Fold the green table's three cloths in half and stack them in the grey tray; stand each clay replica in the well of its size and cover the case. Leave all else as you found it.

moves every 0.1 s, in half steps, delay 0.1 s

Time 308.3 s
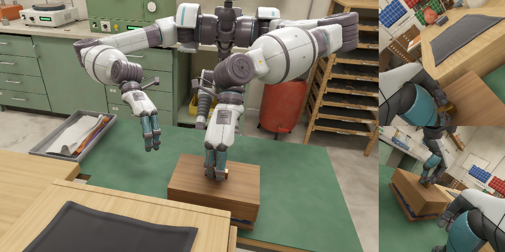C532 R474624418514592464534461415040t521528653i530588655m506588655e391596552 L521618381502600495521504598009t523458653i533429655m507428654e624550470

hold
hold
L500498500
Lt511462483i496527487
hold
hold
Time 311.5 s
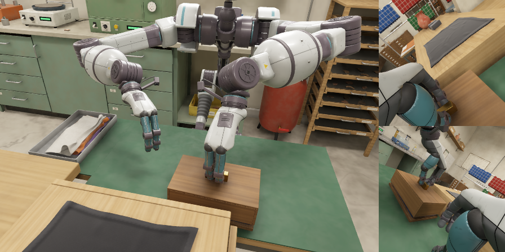C532 R474624418515592464534461415040t521528653i530588655m506588655e391596552 L522620381501600495530505595009t524458653i532429655m507429654e627553470

hold
L500498500500502500500
L500498500
L500500500
L500500500
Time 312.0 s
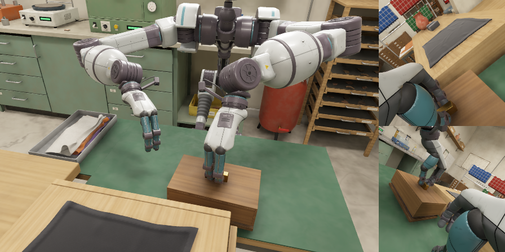C532 R474624418514592464534461415040t521528653i530588655m506588655e391596552 L522620381501600495532505594009t524458653i532429655m507429654e627553470

L500500500
L501500502
L501502502
L500502500
L500504500
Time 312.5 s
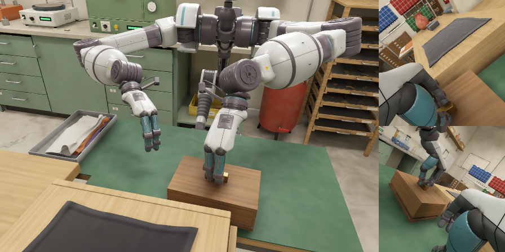C532 R474624418514592464534461415040t521528653i530588655m506588655e391596552 L522621381501600495532505594009t524458653i532429655m507429654e627554470

hold
L501504502
L500502500e501496502
L500502500e498494501
L500498500e500500500
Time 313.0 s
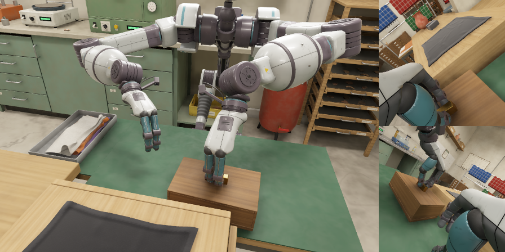C532 R474624418514592464534461415040t521528653i530588655m506588655e392596552 L522622381501600495532505594009t524458653i532429655m507429654e627554470

Le502506499
hold
hold
hold
hold
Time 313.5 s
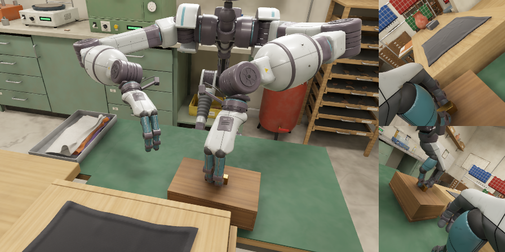C532 R474624418515592464534461415040t521528653i530588655m506588655e391597552 L522622381501600495532505595009t524458653i532429655m507429654e627554470

L498500501t506469488i496523490m500507497
Lt502488496i498509497m500503499
Lt501500500i501500500m500499500
Lt500501500i503499500
Li501499500m500499500
Lt500500499i501500500m500499500
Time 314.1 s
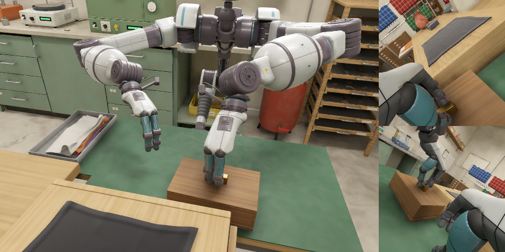C532 R474624418514592464534461415040t521528653i530588655m506588655e391597552 L522622381501600495532505594014t524461653i531426655m507427655e627554470

Lt500502500i502498500m500497500
Lt499505500i501493500m500494500
Lt498508500i499489499m500491500
Lt498509500i498489499m499490500
Lt499507500i498492500m499491500
hold
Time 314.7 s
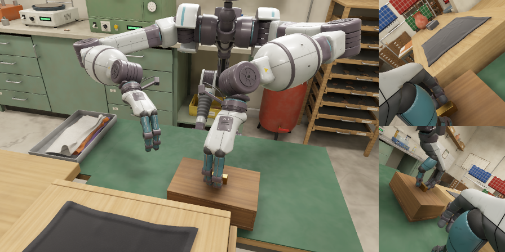C532 R474624418514592464534461415040t521528653i530588655m506588655e391597552 L522622381501600495532505594035t522470653i531414654m506416655e627554470

hold
hold
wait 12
Rt500497500i500503500m500503500 L500496500t500502500i500498500m500498500
Rt500494500i500506500m500506500 L500490500t500504500i500496500m500496500
Rt500493500i500507500m500507500 L500480500
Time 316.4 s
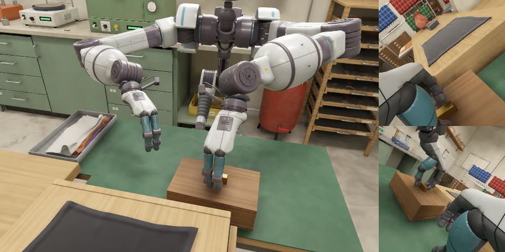C532 R474624418514592464534461415045t521525653i530591655m506591655e391597552 L522621381501600495532505594044t522474653i530410655m506410655e627554470

L500472500
L502462499
L502458499t500501500i500499500m500499500
Rt500497500i500503500m500503500 L503456501502500499500t500504500i500496500m500496500e498476505
Rt500493500i500506500m500507500 L506458504503502501500t500507500i499492500m500493500e503476505
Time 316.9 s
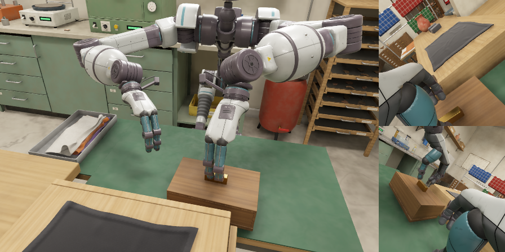C532 R474624418514592464534461415056t521520653i530596655m506596655e391597552 L522612381501600495532504595050t522477653i530407655m506406655e627550471

R499498503t500490500i500509500m500509500 L515458508503502501500t500510500i499490500m500490500
R500496504t500489500i500511500m500510500 L525464515504502500500t500511500i500490500m500489500
R500492504t500491500i500509500m500509500 L534464521504502500500t500509500i500492500m500491500
R498494505 L539466526504504500500
R496492506 L544470528
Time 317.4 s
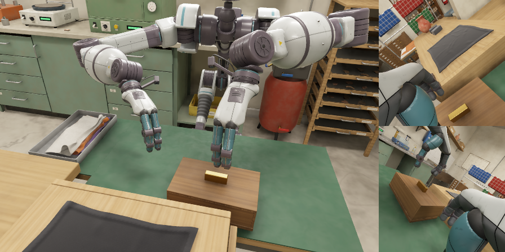C532 R474623419515592464534461415084t521506653i530610655m505610655e391596553 L529602385500600498535502594078t521491653i530393655m506392655e635546474

R497492508 L544476528504502500500
R497492508t500496500i500504500m500503500 L544480528504502500500t500504500i500496500m500497500e547486520
R497492508t500493500i500507500m500507500 L543484526504502500500t500508500i500493500m500493500
R497490508t500490500i500510500m500510500 L541486525503502501500t500510500i500490500m500490500
R498490510t500489500i499510500m500510500 L541492525t500511500i500490500m500489500
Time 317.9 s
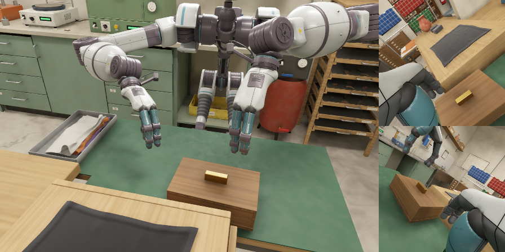C532 R473621421514592464534461415099t521498653i530618655m505618655e390595555 L540597392500600500536500593094t521499653i530385655m506385655e647544479

R498488510t501490499i499508499m500510499 L542490524500504500500t500511500i500490500m500490500
R496486511t501492499i500507499m500509500 L543490526t500510499i500491499m500490500
R495484513i500505499 L543488526502502499500t500507498i500493498m500492499e544496523
R495484513 L543490526502502499500t500504499e542494524
R495482513 L543492526i500497499m500498500e543494526
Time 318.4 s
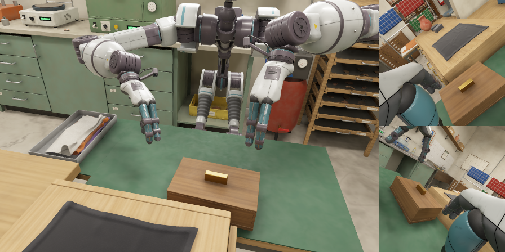C532 R472617424515592464534461415119t522486652i530630654m505630655e389593557 L551594399500600500539500592119t521514652i530374655m506370654e659543484

R496482515 L544496528502502499500
R496482515 L543496526502502499500
R495484513 L542496524
R496486511 L534496520501502502500
R496488511 L527498516
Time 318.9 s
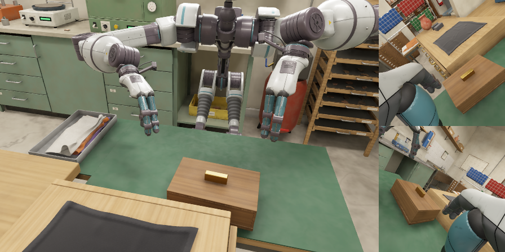C532 R471613427515592464534461415119t522486652i530630654m505630655e387591560 L561593405500600500540500592119t521514652i530371654m506370655e670545491

R497492508 L519500511502502499500
L511500506
R498498501 L505500502
hold
hold
